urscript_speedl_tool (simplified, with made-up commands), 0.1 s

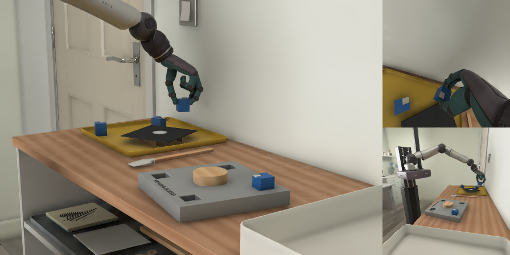R -25 316 1756, 0 100 0, 97 0 25, 26, tips 15 27 123, 24 68 125, 7 69 125, -10 42 56, -22 42 51. Base. Camera 419, 0 22 98, 100 0 0

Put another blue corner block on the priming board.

speedl(in_tool([-0.185, -0.035, 0.002, 0.04, 0.01, -0.71]), a=5)
rq_move(223)
set_thumb([0.000, 0.000, 0.000])
set_index([0.000, 0.000, 0.000])
set_middle([0.000, 0.000, 0.000])
set_ring([0.000, 0.000, 0.000])
set_little([0.000, 0.000, 0.000])
set_base([0.000, 0.000, 0.00])
